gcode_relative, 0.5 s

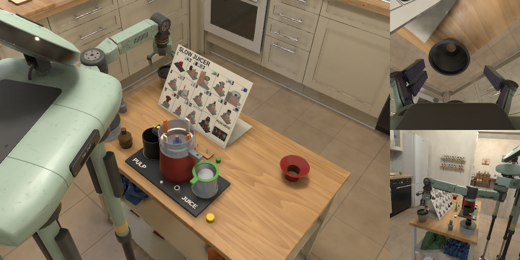R 928 -22 125, 15 4 -99, -28 96 0, 118. Base. Camera -441 -549 1100, 69 19 -70, 26 -97 -1

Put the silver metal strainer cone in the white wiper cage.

G91 G1 X4.4 Y-6.7 Z-11.2 A0.3 B-0.4 C1.1 S117.7
